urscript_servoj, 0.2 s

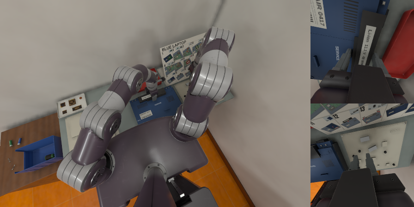R joints 43 27 53 63 0 36 -43, 372 -478 146, 0 0 -100, 0 -100 0, 24. L joints -48 66 15 65 0 33 138, 391 -174 65, 0 0 -100, 100 0 0, 66. Torso joints 818. Base. Camera -3 -27 866, 37 -16 -92, -40 -92 0
servoj([0.7465, 0.4781, 0.9294, 1.1059, 0.0023, 0.6266, -0.7507]) # right
rq_move(191) # right
servoj([-0.8310, 1.1438, 0.2621, 1.1430, -0.0010, 0.5843, 2.4020]) # left
rq_move(77) # left
set_torso([0.818])
set_base([0.000, 0.000, 0.0000])

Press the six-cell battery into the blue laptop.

servoj([0.7459, 0.4761, 0.9303, 1.1075, 0.0020, 0.6258, -0.7499]) # right
servoj([-0.8312, 1.1426, 0.2627, 1.1447, -0.0001, 0.5852, 2.4014]) # left
rq_move(58) # left
set_base([0.000, 0.000, 0.0004])
